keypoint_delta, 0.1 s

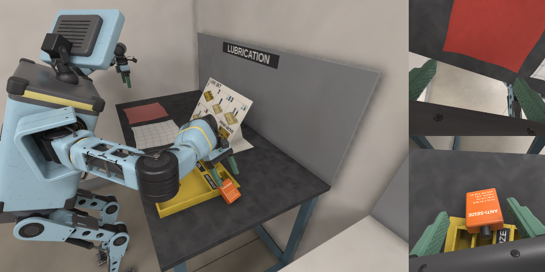R 79 538 562, 39 82 -41, -72 -1 -70, 82. L -511 417 1313, -1 100 0, 54 0 -84, 110. Base. Camera 629, -1 53 84, 100 1 0

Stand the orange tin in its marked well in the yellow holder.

R487508510508489487502493494 L500500500 B500500500
